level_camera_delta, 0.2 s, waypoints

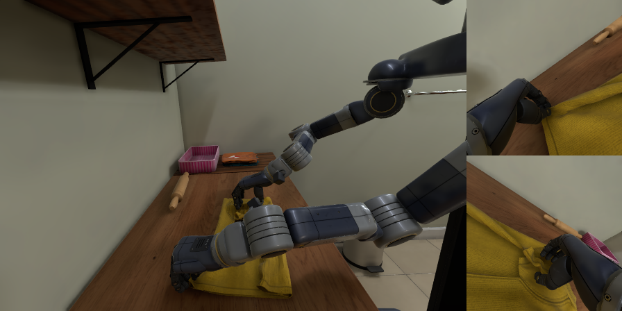R 23 357 641, -20 98 7, -92 -21 33, 36, tips 15 21 124, 21 72 125, 4 72 125, -13 72 122, -27 74 109. L -112 367 384, -26 94 24, 93 31 -21, 0, tips 15 -40 125, 21 -52 126, 6 -51 126, -12 -47 122, -28 -49 109. Base. Camera 394, -1 27 96, 100 5 0

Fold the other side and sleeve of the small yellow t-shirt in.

R501499499499500496499t500500500i500500500m500500500r500500500l500500500 L500500500t505458476i498523489m499514492r500499500l500500500 B500500500
